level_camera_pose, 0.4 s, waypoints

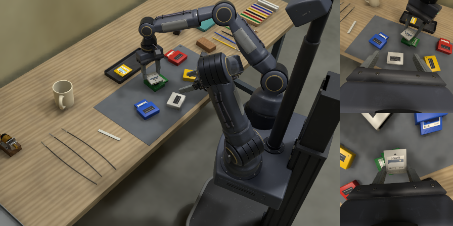R 0 1284 1444, 11 98 -18, -86 0 -51, 56. L 144 1203 1314, -71 65 26, 34 0 94, 97. Base. Camera 1340, 5 73 69, 100 -6 0
R500821611511598482414500449056 L536801579429565526534500594097 B500500500

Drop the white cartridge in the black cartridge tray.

R495821626502598479400500492046
